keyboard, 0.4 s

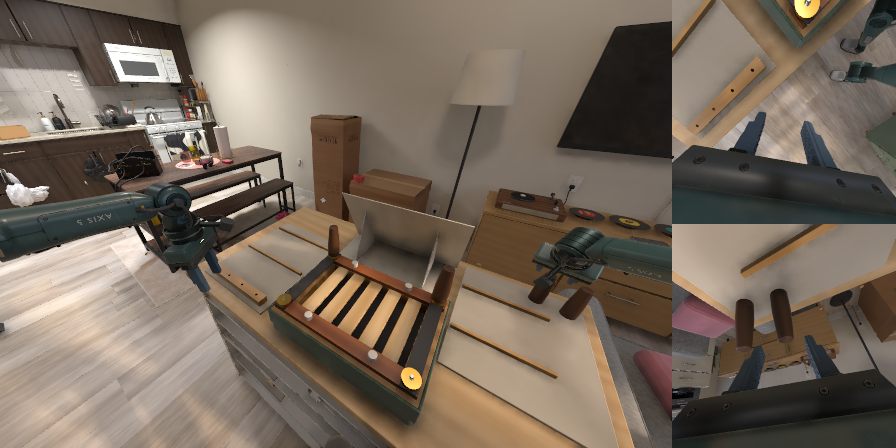R 606 437 459, 48 77 42, -65 0 76, 56. L -306 392 399, 10 99 1, 0 1 -100, 50. Base. Camera 583, 0 52 86, 100 0 0

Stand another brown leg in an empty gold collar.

R> f11 s1
